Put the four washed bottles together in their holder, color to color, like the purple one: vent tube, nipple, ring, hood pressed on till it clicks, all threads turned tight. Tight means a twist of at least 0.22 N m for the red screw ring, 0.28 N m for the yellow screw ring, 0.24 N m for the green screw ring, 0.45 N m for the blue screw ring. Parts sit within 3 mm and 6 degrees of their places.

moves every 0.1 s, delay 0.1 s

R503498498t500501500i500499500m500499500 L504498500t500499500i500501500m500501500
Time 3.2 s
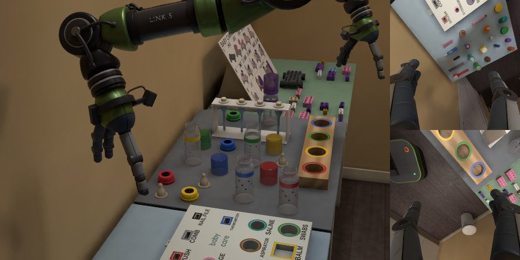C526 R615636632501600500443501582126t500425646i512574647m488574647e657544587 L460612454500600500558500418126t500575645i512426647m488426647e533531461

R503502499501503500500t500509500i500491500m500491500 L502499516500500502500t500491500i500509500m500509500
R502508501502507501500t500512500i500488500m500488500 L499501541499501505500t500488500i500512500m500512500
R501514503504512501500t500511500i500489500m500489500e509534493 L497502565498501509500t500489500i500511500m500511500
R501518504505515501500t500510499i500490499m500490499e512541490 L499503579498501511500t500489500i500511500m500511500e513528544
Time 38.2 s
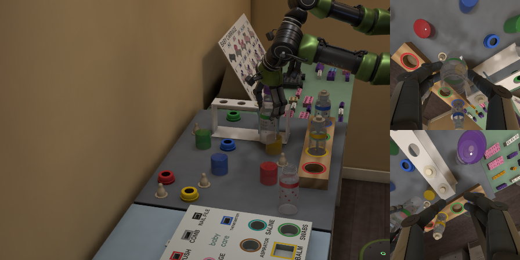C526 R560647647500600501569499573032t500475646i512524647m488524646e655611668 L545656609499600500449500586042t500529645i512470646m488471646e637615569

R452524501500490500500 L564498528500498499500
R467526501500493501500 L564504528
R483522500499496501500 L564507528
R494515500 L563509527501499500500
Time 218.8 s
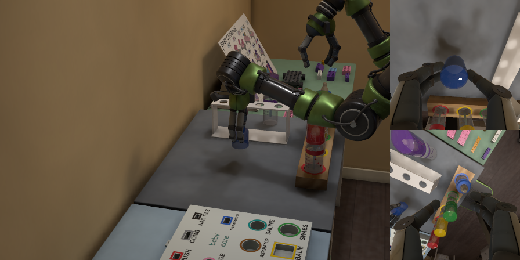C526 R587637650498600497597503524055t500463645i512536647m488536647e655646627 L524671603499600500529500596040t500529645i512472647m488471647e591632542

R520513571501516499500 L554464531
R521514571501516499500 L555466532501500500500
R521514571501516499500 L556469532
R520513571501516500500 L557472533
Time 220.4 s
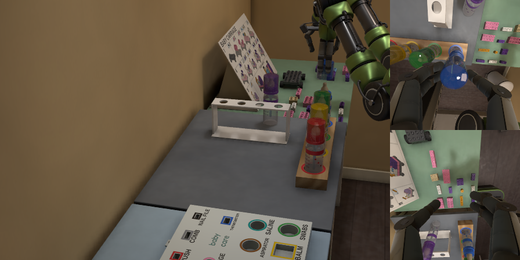C526 R605651720498600498596501471055t500463645i512536647m488536647e653641649 L592639647498600502529499596040t500529645i512472647m488471647e615632562

R500499499 L502504500
hold
hold
hold
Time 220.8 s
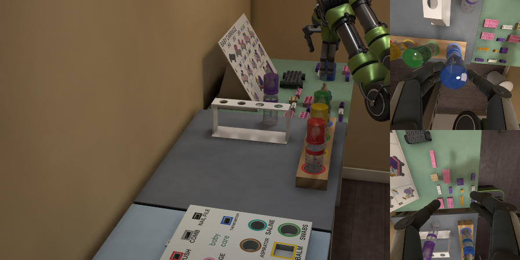C526 R605651720498600498596501471055t500463645i512536647m488536647e653641649 L594640648499600502529499596040t500529645i512472647m488471647e615632562

hold
hold
L500499497
R500498498
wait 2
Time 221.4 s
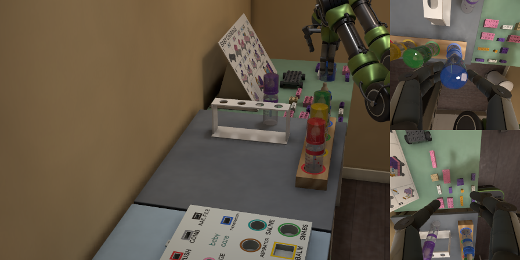C526 R605651720498600498596501471055t500463645i512536647m488536647e653641649 L594640647499600502529499596040t500529645i512472647m488471647e615632562

L501500498
R501499499
hold
L500500499
L498503501498500500500
L496509502497500501500
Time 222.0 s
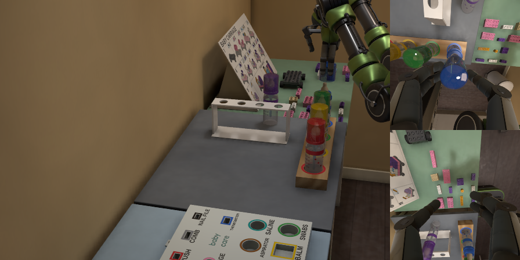C526 R605650720498600498596501471055t500463645i512536647m488536647e653641649 L594641647499600502529499596040t500529645i512472647m488471647e615632562

L496520502497500501500
L497529501
L499530500
L500525499
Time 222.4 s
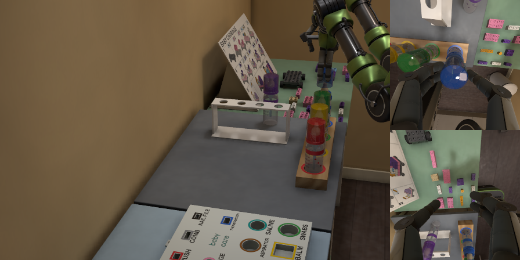C526 R605650721498600498596501471055t500463645i512536647m488536647e653641649 L592647648498600499529502596041t500529645i512472647m488471647e615632562

L500519499
L500515499
L500510499
hold
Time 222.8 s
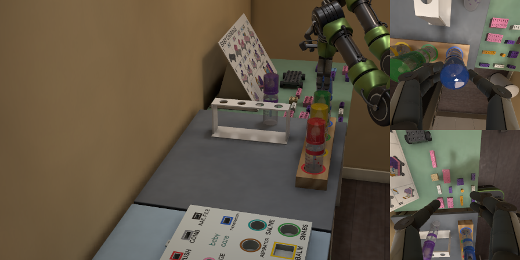C526 R605650720498600498596501471055t500463645i512536647m488536647e653641649 L592653648498600499529502596042t500530645i512471647m488471647e616634559

L501502499
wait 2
L501499499t500495499i500505499m500505499
L501498499t500499500i500501500m500501500
Lt500501500i500499500m500499500
Lt500502500i500497500m500497500
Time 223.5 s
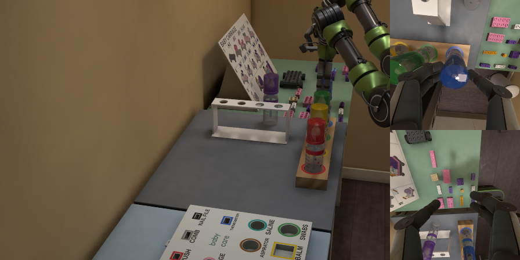C526 R605650720498600498596501471055t500463645i512536647m488536647e653641649 L592655648498600499529502596043t500531646i512471647m488470647e617634558

L501496499t500503500i500496500m500496500
L501493499t500506500i500494500m500494500
L501483498t500505500m500496500
L501475499t500503500i500497500
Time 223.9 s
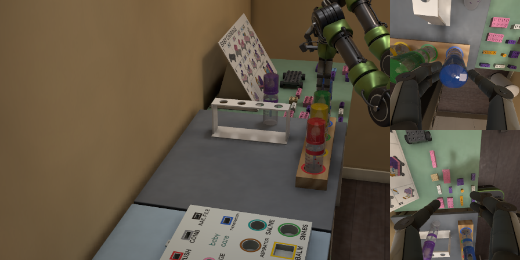C526 R605650720498600498596501471055t500463645i512536647m488536647e653641649 L592654648498600499529502596051t500534646i512467647m488466647e617634559

L503474506501500500500
L506480514
L509490520502500499500
L509498522503500499500
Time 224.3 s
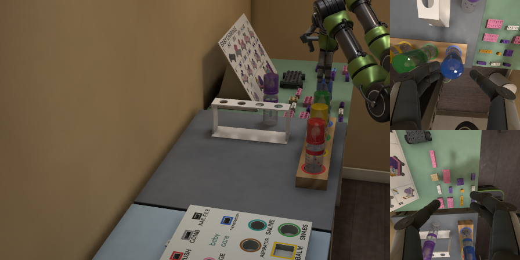C526 R605650720498600498596501471055t500463645i512536647m488536647e653641649 L593647650498600500529501596056t500537646i512464647m488464647e616632562

L507508516
L504515509
L502521502
L500523499
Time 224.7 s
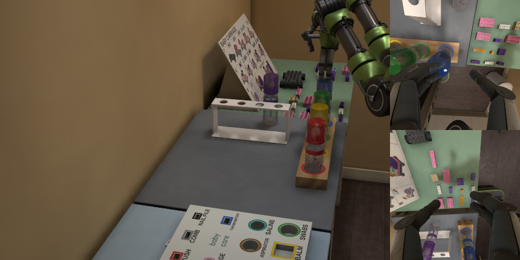C526 R605650721498600498596501471055t500463645i512536647m488536647e653641649 L595648656499600502529499596056t500537646i512464647m488464647e616631565

L500523498m500501500
Li500501501m500501501
Lm500501502
Lm500501503
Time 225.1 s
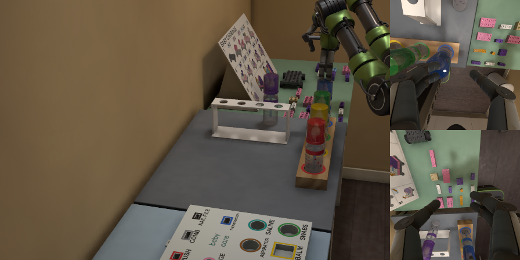C526 R606650720498600499596501471055t500463645i512536647m488536647e653641649 L595649656498600500529500596057t500537646i512464645m488463644e616630566

Li500501503m500502504
hold
R499494500 L500511498t500501500i500501503m500502504
R499483501 L500497497i500501503m500502504
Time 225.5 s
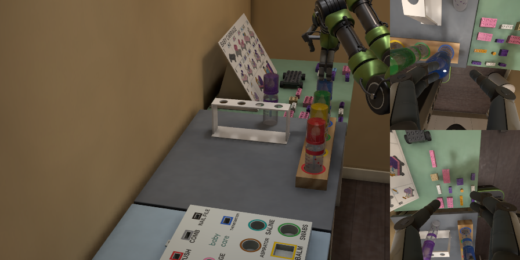C526 R606650720498600499596501471055t500463645i512536647m488536647e653641650 L595649657497600499529501596057t500537646i512463645m488462645e616629567

R498470504 L499477497
R497458508 L497457496
R495457511 L492449492i500500499m500501500
R493465515 L484461486m500500499
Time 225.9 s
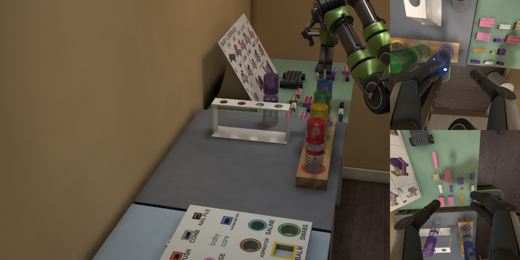C526 R605643722498600498596501471055t500463645i512536647m488536647e651639654 L595644657499600500529500596057t500538646i512463648m488464649e615629567

R493479515 L481480486m500499498
L485493490
hold
L499499498
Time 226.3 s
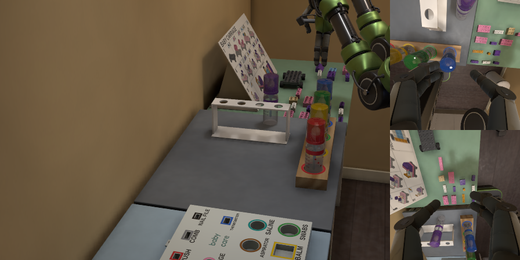C526 R602634726498600498596501471055t500463645i512536647m488536647e647635663 L589634653499600502529498596057t500538646i512463647m488464647e612627569

R501499499500500500500
hold
hold
hold
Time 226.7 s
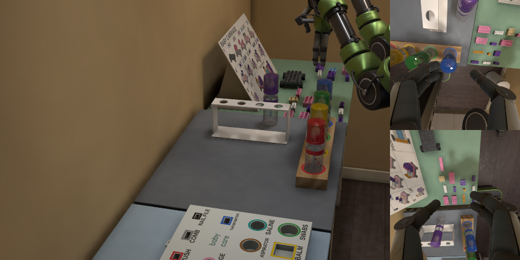C526 R602634727498600498596501471055t500463645i512536647m488536647e647635663 L589634653499600502529498596058t500538646i512463647m488463647e612627568

hold
hold
hold
hold
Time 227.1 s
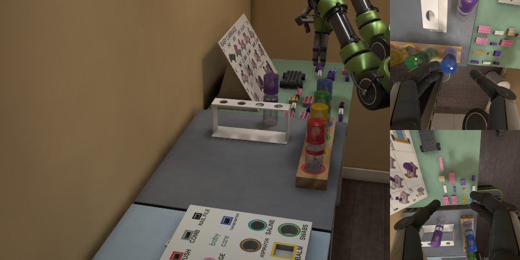C526 R602634727498600498596501471055t500463645i512536647m488536647e647635663 L589634653499600502529498596058t500538646i512463647m488463647e612627568

hold
hold
hold
hold
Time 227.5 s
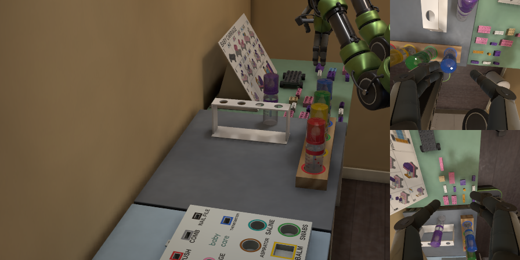C526 R602634727498600498596501471055t500463645i512536647m488536647e647635663 L589634653499600502529498596058t500538646i512463647m488463647e612627568

done
